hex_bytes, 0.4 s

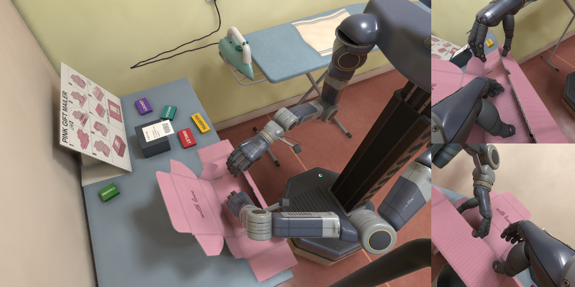R 62 872 502, -48 84 -27, -60 -53 -60, 54, tips 14 14 125, 21 84 125, 4 84 125, -12 85 122, -27 87 109. L 75 937 380, 11 99 7, 46 2 -89, 78, tips 11 0 124, 21 -94 126, 3 -93 124, -12 -95 122, -27 -94 107. Base. Camera 954, -3 81 58, 100 3 0

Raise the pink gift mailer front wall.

82D50C6D88008008006688017C78008008008008008008008008008008008008008068027FD8008008002D5800800800800800800800800800800800800800800800800800800
